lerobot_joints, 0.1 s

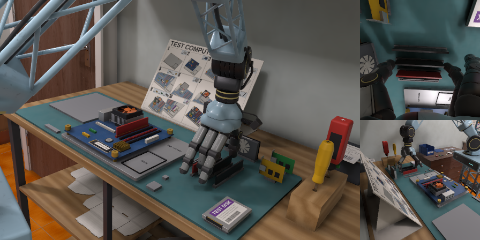R joints 37 39 49 108 -38 50 -162, 690 -4 49, 1 0 -100, -97 -23 -1, 124, tips 0 -76 177, 30 112 167, 0 71 179, -30 112 167. Torso joints 464. Base. Camera 79 -598 514, 57 72 -39, 80 -59 8
{"j1.pos": 36.9, "j2.pos": 39.4, "j3.pos": 48.9, "j4.pos": 107.9, "j5.pos": -38.4, "j6.pos": 50.0, "j7.pos": -162.0, "grip.pos": 81, "thumb_x.pos": 0.0, "thumb_y.pos": -75.8, "thumb_z.pos": 176.7, "index_x.pos": 30.3, "index_y.pos": 111.5, "index_z.pos": 167.2, "middle_x.pos": 0.0, "middle_y.pos": 71.4, "middle_z.pos": 178.7, "ring_x.pos": -30.3, "ring_y.pos": 111.7, "ring_z.pos": 167.2, "t1.pos": 464.2, "forward.pos": 0.0, "left.pos": 0.0, "turn_left.pos": 0.0}

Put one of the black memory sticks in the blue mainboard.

{"j1.pos": 37.0, "j2.pos": 39.3, "j3.pos": 48.9, "j4.pos": 108.0, "j5.pos": -38.4, "j6.pos": 50.0, "j7.pos": -162.0, "grip.pos": 72, "thumb_x.pos": 0.0, "thumb_y.pos": -41.6, "thumb_z.pos": 177.7, "index_x.pos": 30.3, "index_y.pos": 103.4, "index_z.pos": 172.1, "middle_x.pos": 0.0, "middle_y.pos": 19.2, "middle_z.pos": 174.8, "ring_x.pos": -30.3, "ring_y.pos": 103.7, "ring_z.pos": 172.2, "t1.pos": 464.2, "forward.pos": 0.0, "left.pos": 0.0, "turn_left.pos": 0.0}
